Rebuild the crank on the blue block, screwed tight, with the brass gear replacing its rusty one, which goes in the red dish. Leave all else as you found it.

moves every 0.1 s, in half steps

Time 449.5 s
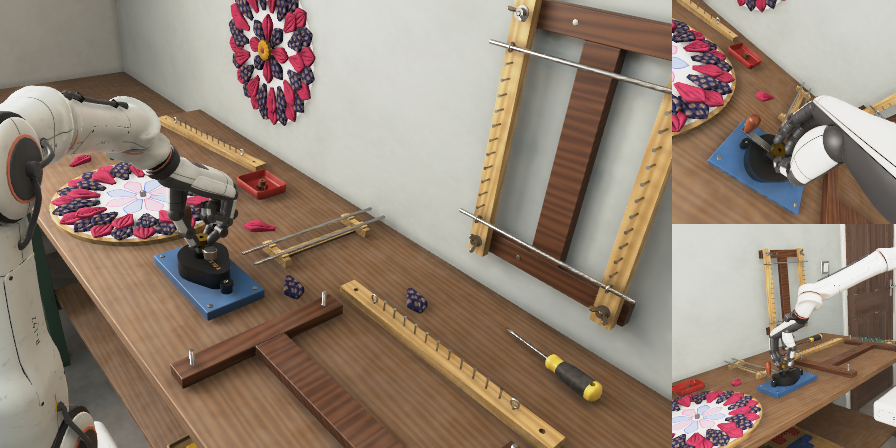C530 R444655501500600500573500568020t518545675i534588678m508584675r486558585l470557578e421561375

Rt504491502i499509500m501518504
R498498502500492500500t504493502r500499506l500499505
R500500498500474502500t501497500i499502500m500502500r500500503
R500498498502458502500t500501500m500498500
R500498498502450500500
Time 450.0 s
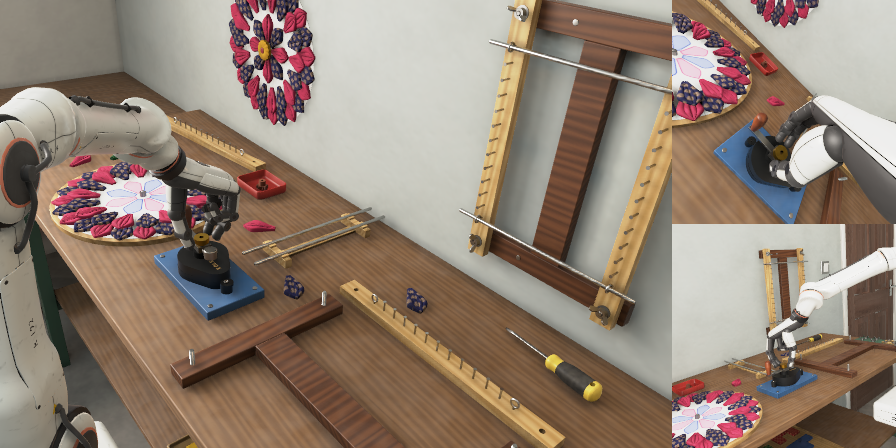C530 R443655502500600499560501580037t522537677i534595678m509596678r486557594l470555585e422561373

R500498498502448500500t499501500m500499500
R502496498502452500500
R502496498502458500500
R502498498502458502500
R502498498502458502500
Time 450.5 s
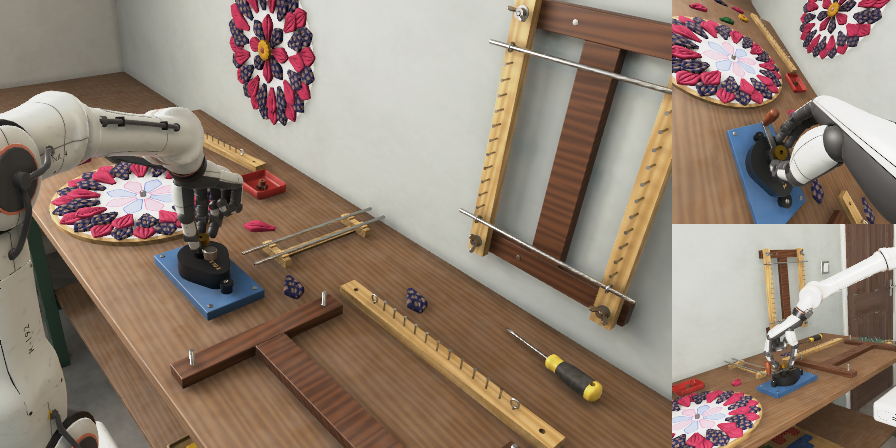C530 R443655502500600499516501599036t521538677i533595678m509595678r486557594l470555585e422561371

R502496498502460502500
R500496498502474500500
hold
hold
R502498498502500502500
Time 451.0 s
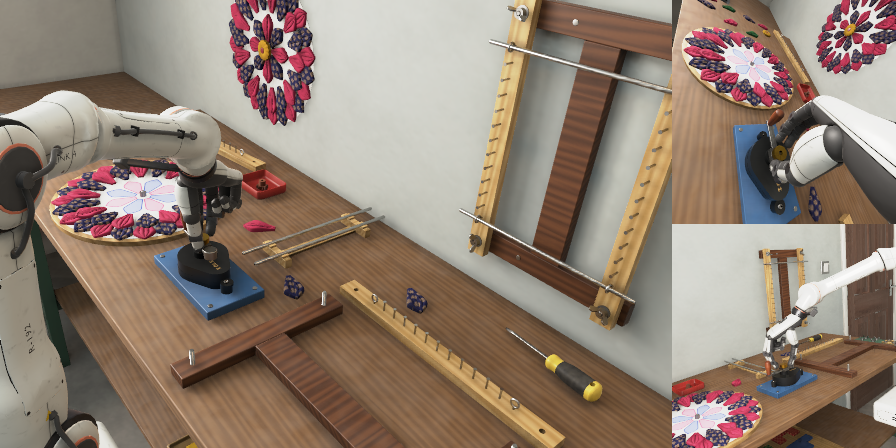C530 R443655502501600500501500600036t521538677i533595678m509595678r486557594l470555585e423561372

hold
hold
Rt500503500i500499500m500497500
Rt500506500i500496500m500494500
hold
Rt500500499i500496500m500494499
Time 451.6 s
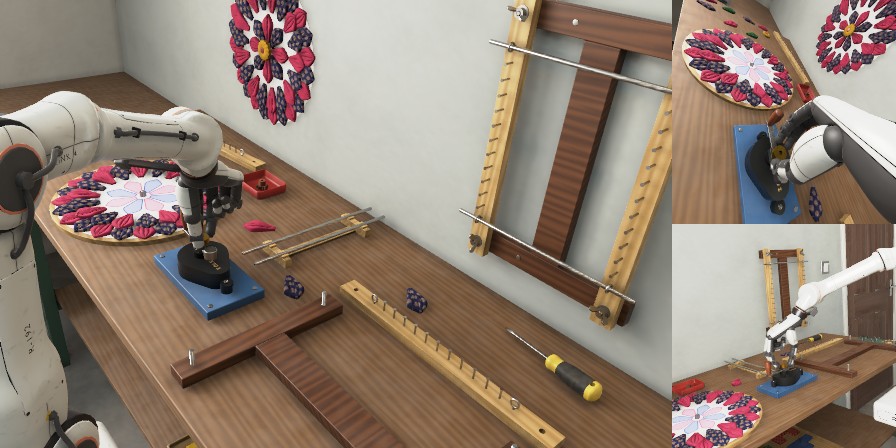C530 R443655502500600500501500600029t521541677i533592678m509590678r486557594l470555585e423561372

Rt500499499i500496500m500494499
Ri500496500m500495500
Ri500496500m500496500
Ri500496500m500501500
Ri500496500
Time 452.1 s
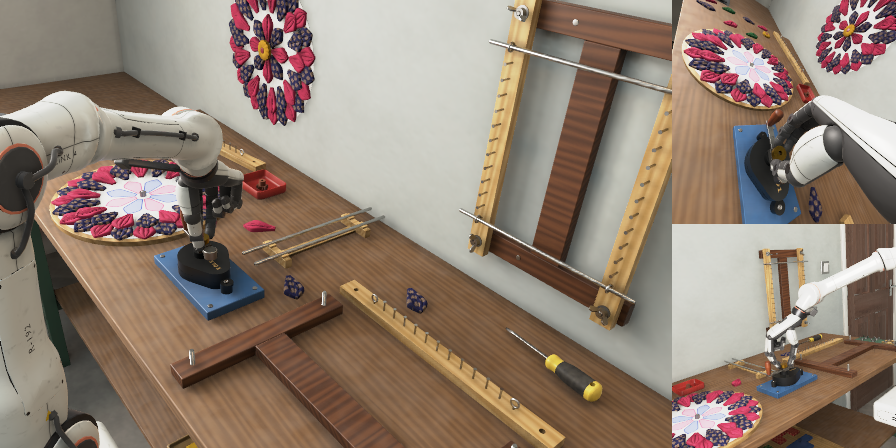C530 R443655502500600500501500600025t521539676i534585678m509584678r486557594l470555585e423561373

Ri500495500
Rt501508499i500498499m500497499r500500499
Rt503526493i498489496m499488495r500501496l501501497
Rt505542484i496481492m499481491r500500496l501501496
Rt504538486i496482493m499483492r500500496l501501496
Rr500500496l501501496
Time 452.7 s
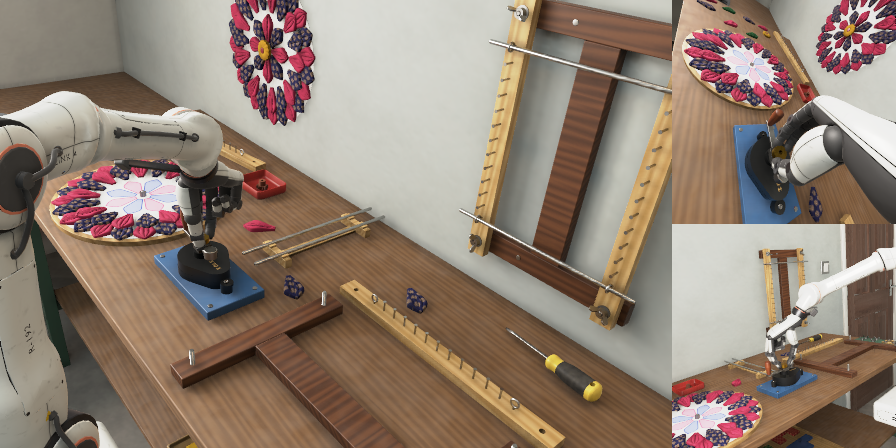C530 R443655502500600500500500600019t520543676i533584678m509582677r486557590l470556581e423561372

Rt506541483i497479491m499482491r499500496
Rt507545481i497477491m499480490r499501496l500501497
Rr500501496l500501497
R498498498500502500500r500501496l500501497
R498498498500516500500r500501496l500501497
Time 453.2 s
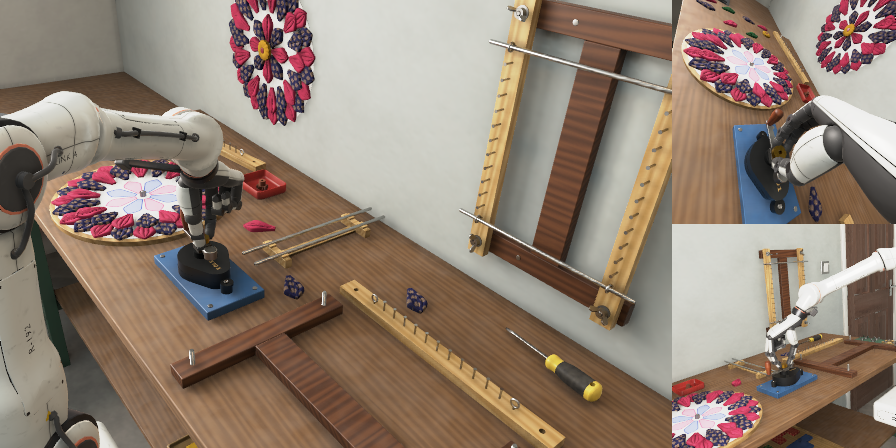C530 R443655502500600500501500600018t520544676i535583678m510582677r486558583l470558575e423561372

R498498498498532500500
R498500498498540500500r499502498l500501498
R498500498500542500500
R498500498500544500500t513545481i494480491m497478489r500502499
R500498498500538500500
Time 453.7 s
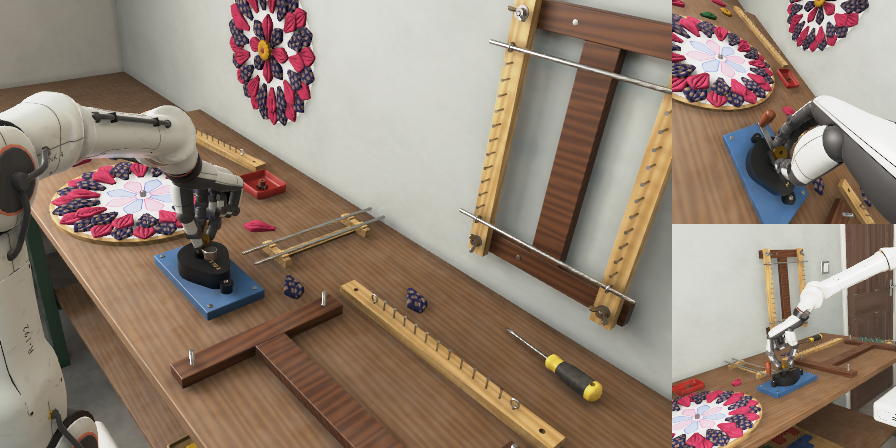C530 R443655502499600500535500594018t513544675i535580677m510585678r486560580l469560573e422561371

Rt518544481m497475488r500501499
hold
hold
Rt519545481
hold
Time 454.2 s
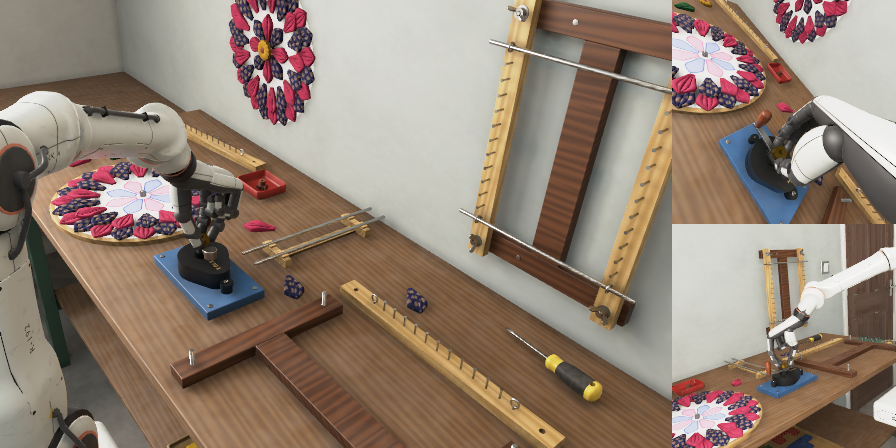C530 R443655502500600500542500591017t514544675i534582677m508582677r486561579l469560572e422561371

Rt519544480i496478490m499479489
R498498500500512500500
R498500500498532500500
R498500500498546500500
R498500500498552500500
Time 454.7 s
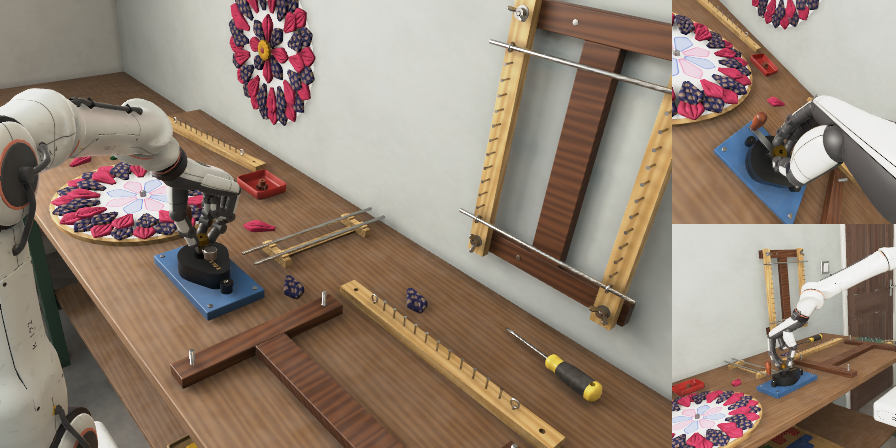C530 R443655501500600500562500578016t519546675i536581677m509584677r486561579l469560572e422561372

R500498500500544500500
R502498500500524498500t517543481i493479491m498476488
hold
hold
hold
Rt517535487i496483493m503480490
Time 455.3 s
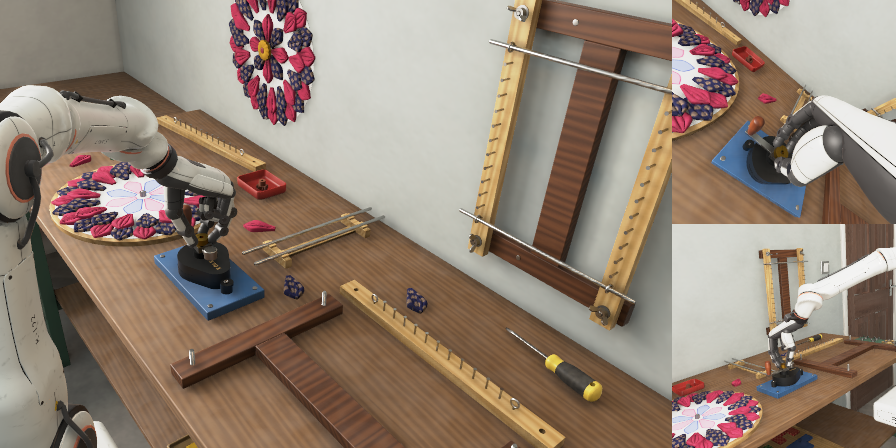C530 R442655502500600501572499569015t516546675i534580677m504584677r486561579l469560572e421561375

Rt507514497i498494498m502493497
R505498497t500499500i500501500m499500500
Ri499501500m499501500
Rt500499500i499502500m499502500
Rt501499500i499501500m499502500
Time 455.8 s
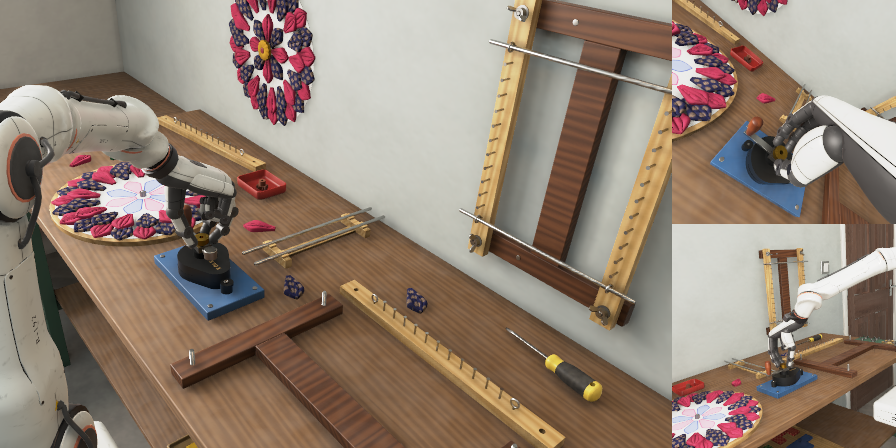C530 R443655502500600501573499568021t515542675i535584677m505586678r486561579l469560572e421561375

Rt501497500i500505500m499505500r500499501l500499501
Rt504491500i500513500m501511500r500498506l501497504
Rt504486501i499520500m503515500r500498505l502496506
Rt504489501i499515500m503513500r500498509l501498507
Ri499506500m503507500
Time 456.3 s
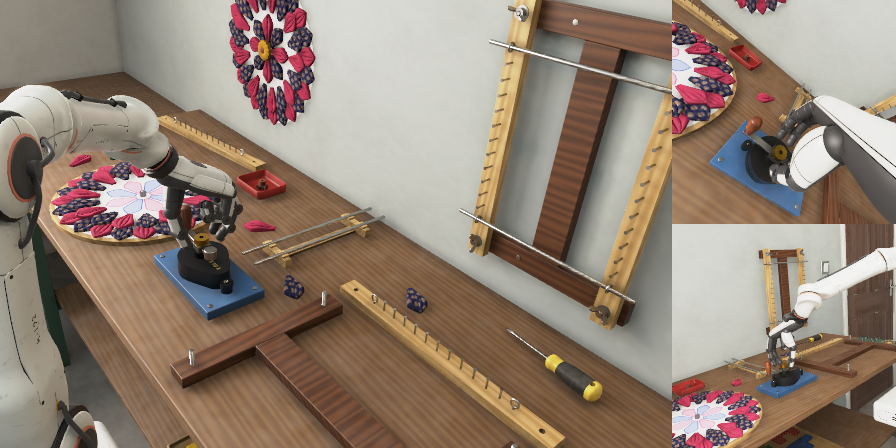C530 R443655502500600500574499568053t520529676i534604677m507602678r486558587l470555579e421561376

Rt501499500r500499506l500500503
Rl500500502
Rr500500503l501500503
R500496498
R500484498
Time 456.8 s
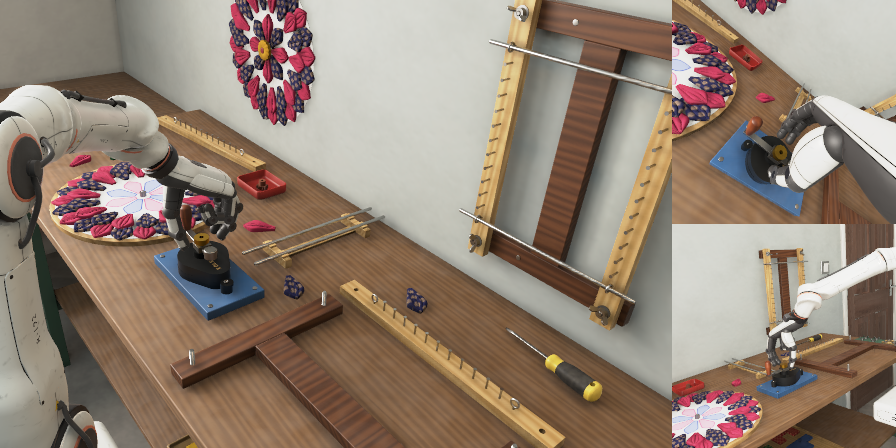C530 R443655502500600500574499568055t521528676i534604677m509604678r486557594l470556584e421561376

R500466498l500500501
R500444498
R500426498
R500418490
R497420477
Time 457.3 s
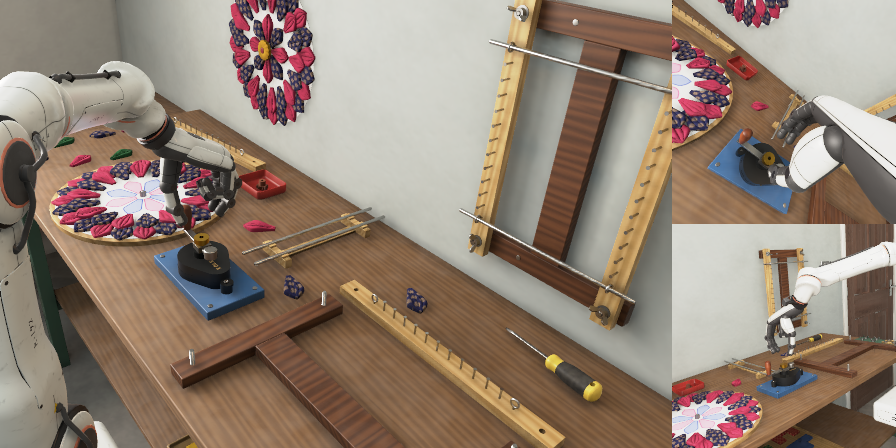C530 R443639501501600501574499568055t521528676i534604677m509604678r486557594l470556585e421561371

R493430454
R489440436
R489446424
R488452421
R488460429498500502500
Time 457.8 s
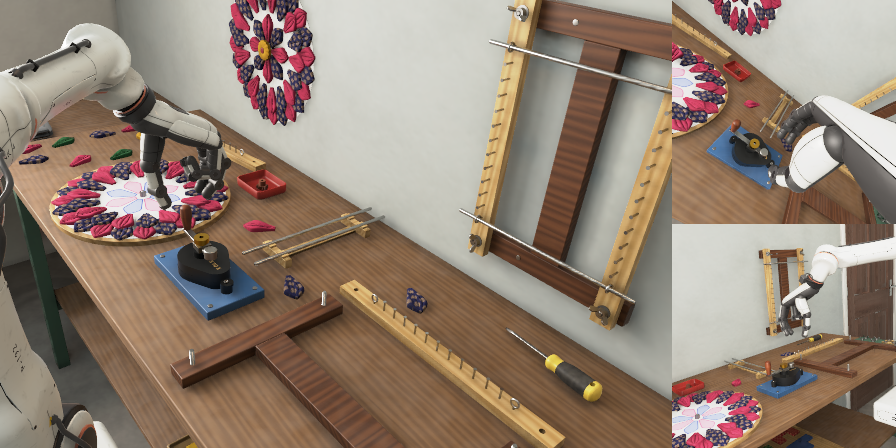C530 R440623485501600502574498568055t521528676i534604677m509604678r486557594l470556585e422562354

R492468444
R497480467
hold
hold
hold
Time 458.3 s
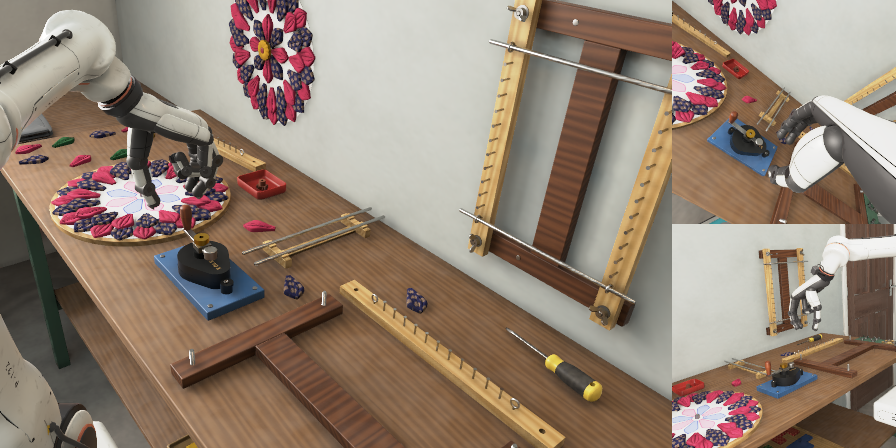C530 R439619477500600501574499567055t521528676i534604677m509604678r486557594l470556585e422563347

hold
hold
hold
hold
hold
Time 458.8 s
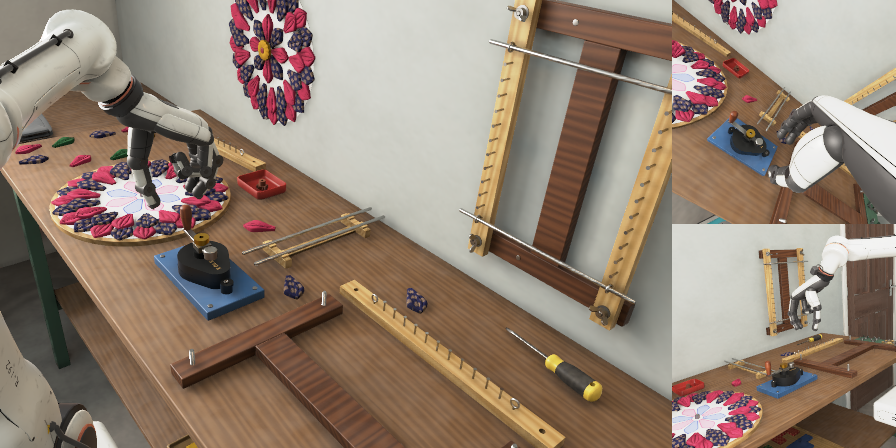C530 R439619477500600500574500567055t521528676i534604677m509604678r486557594l470556585e422563347

hold
hold
hold
hold
hold
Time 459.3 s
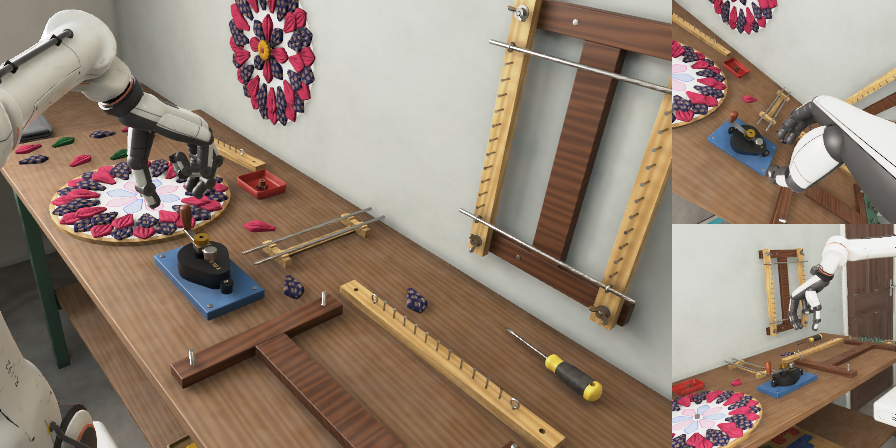C530 R439619477500600500574500567055t521528676i534604677m509604678r486557594l470556585e422563347

done
